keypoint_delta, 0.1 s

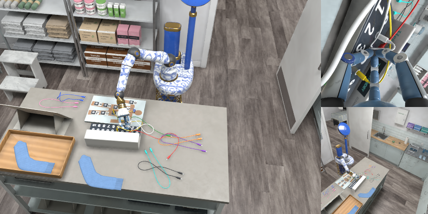R -224 1722 1251, 22 57 -79, -4 -81 -59, 7, tips 0 -12 147, 9 6 146, -10 6 147. Base. Camera 1796, 1 76 65, 100 -1 0

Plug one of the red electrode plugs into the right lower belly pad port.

R500490500500510507499490492t500493500i507505499m494503500 B500500500
